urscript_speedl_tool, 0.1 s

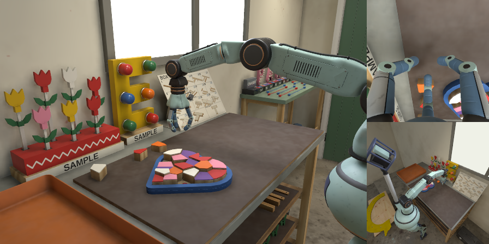R -27 399 1162, 0 100 0, 37 0 -93, 42, tips 0 -29 147, 25 15 146, -25 14 146. Base. Camera 481, 0 31 95, 100 2 0

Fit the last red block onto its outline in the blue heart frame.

speedl(in_tool([0.000, 0.000, 0.000, 0.00, 0.00, 0.00]), a=5)
rq_move(179)
set_thumb([0.000, 0.000, 0.000])
set_index([0.000, 0.000, 0.000])
set_middle([0.000, 0.000, 0.000])
set_base([-0.003, 0.166, 0.00])
